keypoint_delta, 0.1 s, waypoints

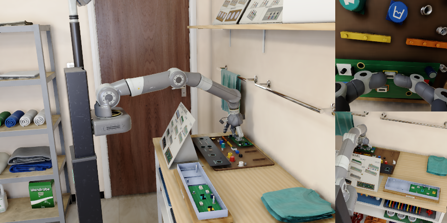R 411 709 1950, 11 99 5, -20 -3 98, 11, tips 0 -20 158, 30 125 156, 0 14 161, -30 117 163. Base. Camera 738, -1 26 97, 100 4 0

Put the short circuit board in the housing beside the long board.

R489470495499500511504500490t500510495i500499500m500485492r500500500 B500500499
